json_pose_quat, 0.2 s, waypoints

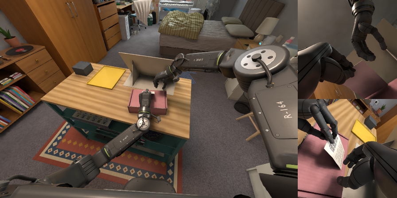R 616 -38 953, 0 0 -100, 31 95 0, 28, tips 13 19 105, 17 60 105, 3 60 105, -10 60 102, -23 62 92. L 568 29 947, 93 -1 -37, -37 1 -93, 0, tips 13 -35 103, 20 -40 105, 5 -41 105, -9 -36 47, -18 -35 43. Base. Camera 119 6 1404, 66 3 -75, 5 -100 0
{"right": {"position": [0.616, -0.038, 0.953], "rotation": [0.002, -0.157, -0.988, 0.001], "gripper": 0.028, "thumb": [0.013, 0.019, 0.105], "index": [0.017, 0.060, 0.105], "middle": [0.003, 0.060, 0.105], "ring": [-0.010, 0.060, 0.102], "little": [-0.023, 0.062, 0.092]}, "left": {"position": [0.568, 0.029, 0.947], "rotation": [0.396, -0.582, 0.588, -0.398], "gripper": 0.000, "thumb": [0.013, -0.035, 0.103], "index": [0.020, -0.040, 0.105], "middle": [0.005, -0.041, 0.105], "ring": [-0.009, -0.036, 0.047], "little": [-0.018, -0.035, 0.043]}, "base": [0.000, 0.000, 0.000]}

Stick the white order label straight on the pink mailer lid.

{"right": {"position": [0.622, 0.011, 0.940], "rotation": [-0.001, -0.179, -0.984, -0.007], "gripper": 0.029, "ring": [-0.010, 0.061, 0.102]}, "left": {"position": [0.559, 0.030, 0.924], "rotation": [0.389, -0.582, 0.593, -0.397], "thumb": [0.019, -0.070, 0.080], "index": [0.011, -0.017, 0.090], "middle": [0.003, -0.022, 0.091]}}
